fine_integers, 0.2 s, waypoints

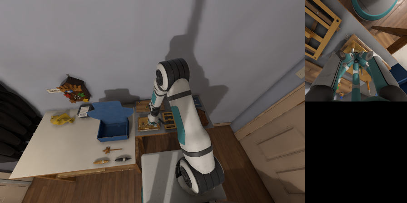R 482 112 942, 0 0 -100, 23 97 0, 9, tips 0 -13 145, 13 -4 146, 8 10 145, -8 10 146, -12 -5 146. Base. Camera 18 180 1829, 62 -7 -78, -11 -99 0
48238,11172,94154,3590,31179,55,947,0,-1307,14502,1262,-399,14591,786,1011,14504,-751,979,14596,-1231,-457,14590,0,0,0

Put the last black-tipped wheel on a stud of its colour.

48727,11287,95795,3590,31173,57,2286,0,-2122,14499,1925,-603,14589,1196,1569,14552,-1205,1688,14537,-1943,-765,14534,0,-8,0
